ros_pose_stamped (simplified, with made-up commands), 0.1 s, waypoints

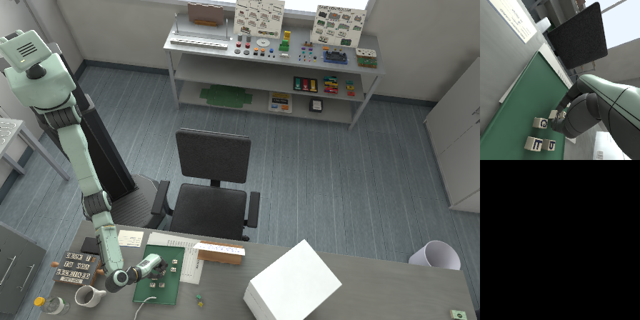R 738 34 33, 39 28 -88, -58 81 0, 7, tips 19 36 148, 22 72 150, 8 52 82, -13 48 73. Base. Camera 1165 103 1500, -43 35 -84, 57 82 5
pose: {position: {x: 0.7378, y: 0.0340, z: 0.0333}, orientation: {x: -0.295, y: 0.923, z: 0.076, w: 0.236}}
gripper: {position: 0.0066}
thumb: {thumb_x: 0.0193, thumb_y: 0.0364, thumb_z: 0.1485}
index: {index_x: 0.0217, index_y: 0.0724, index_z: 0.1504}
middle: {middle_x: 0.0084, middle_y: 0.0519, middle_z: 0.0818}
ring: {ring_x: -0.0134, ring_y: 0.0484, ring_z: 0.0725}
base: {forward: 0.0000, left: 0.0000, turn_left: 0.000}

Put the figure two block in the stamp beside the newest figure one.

pose: {position: {x: 0.7348, y: 0.0305, z: 0.0535}, orientation: {x: -0.297, y: 0.922, z: 0.075, w: 0.234}}
gripper: {position: 0.0000}
thumb: {thumb_x: 0.0208, thumb_y: 0.0479, thumb_z: 0.1449}
index: {index_x: 0.0234, index_y: 0.0603, index_z: 0.1468}
middle: {middle_x: 0.0084, middle_y: 0.0520, middle_z: 0.0783}
ring: {ring_x: -0.0134, ring_y: 0.0495, ring_z: 0.0699}
